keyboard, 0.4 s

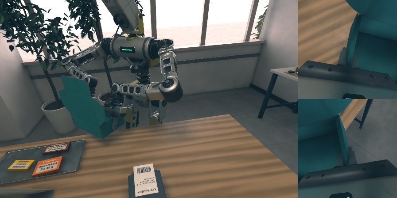R -420 501 754, -26 87 -41, -84 0 55, 9. L -223 502 627, -24 89 -39, -84 1 55, 9. Base. Camera 584, -3 48 88, 100 6 0

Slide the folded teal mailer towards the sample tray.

R> x9 L> x9 B 29 4 13.6
